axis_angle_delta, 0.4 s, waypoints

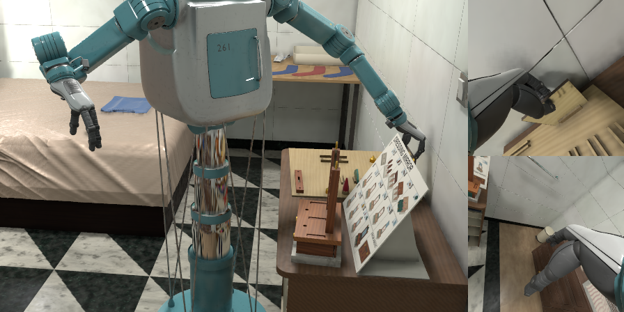R 189 -540 395, -1 1 -100, 100 -1 -1, 96, tips 15 -12 123, 21 106 124, 4 106 125. L 415 579 123, 0 0 -100, -72 -70 0, 2, tips 16 -37 124, 24 -54 125, 6 -53 125. Base. Camera 1310 -1065 832, -69 62 -38, 66 75 1

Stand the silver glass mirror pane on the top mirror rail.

right position: 0.0 0.0 -0.1; rotation: 0.23 0.33 0.91 0.2; thumb: 0.0 0.0 0.0; index: 0.0 0.0 0.0
left position: 0.0 0.0 0.7; gripper: 0.0; thumb: 0.1 -1.1 -0.4; index: -0.1 0.5 -0.2; middle: -0.1 0.6 -0.3
base: 0.0 0.0 0.0
